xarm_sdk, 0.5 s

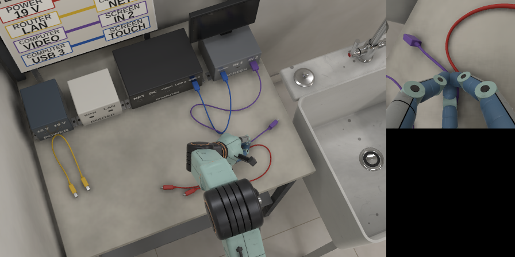R 444 -256 16, 8 -69 -72, -9 71 -70, 0, tips 0 -7 149, 5 2 148, -6 2 148. Base. Camera 83 145 1454, 31 -18 -93, -48 -88 1
arm.set_servo_cartesian([444.2, -255.8, 15.5, -135.8, -0.3, -173.4])
arm.set_gripper_position(0)
arm.move_thumb(0.0, -7.1, 149.1)
arm.move_index(5.1, 2.1, 147.9)
arm.move_middle(-5.7, 2.0, 147.9)
base.move(0.0, 0.0, 0.0)

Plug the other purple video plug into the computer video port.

arm.set_servo_cartesian([444.6, -262.6, 35.8, -135.1, -0.3, -172.6])
arm.set_gripper_position(128)
arm.move_thumb(0.0, -20.4, 146.8)
arm.move_index(17.5, 10.0, 146.9)
arm.move_middle(-17.7, 10.2, 146.9)
